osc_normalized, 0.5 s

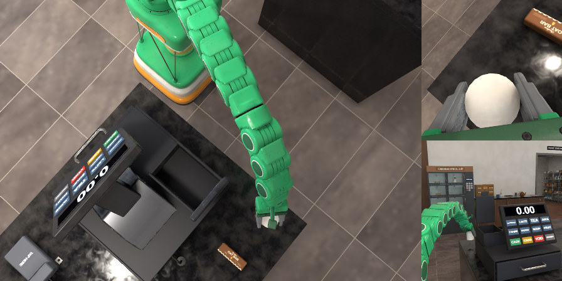R 457 866 88, 40 41 -82, 72 -69 0, 61. Camera 512 654 1346, -11 -9 -99, -65 76 0

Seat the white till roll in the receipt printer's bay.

[-0.230, -0.473, 0.344, 0.006, -0.007, -0.259, 0.04]
